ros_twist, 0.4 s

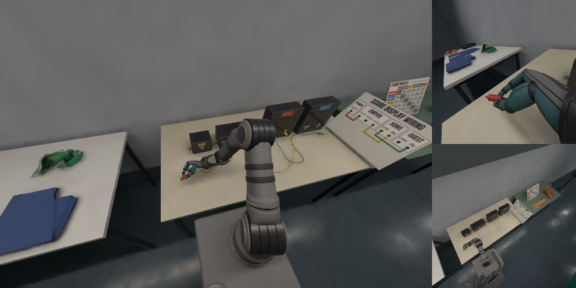R 405 208 93, -46 70 -54, 85 52 -5, 4, tips 13 26 104, 13 48 106, 6 38 53. Base. Head -14 49. Camera 15 140 758, 64 -16 -76, -24 -97 0

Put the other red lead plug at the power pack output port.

twist: {linear: {x: 0.068, y: -0.029, z: 0.010}, angular: {x: -0.04, y: 0.05, z: -0.71}}
gripper: {position: 0.000}
thumb: {thumb_x: 0.000, thumb_y: 0.000, thumb_z: 0.000}
index: {index_x: 0.000, index_y: 0.000, index_z: 0.000}
middle: {middle_x: 0.000, middle_y: 0.000, middle_z: 0.000}
cmd_vel: {linear: {x: 0.000, y: 0.000}, angular: {z: 0.000}}
head: {pan: 0.00, tilt: 0.00}
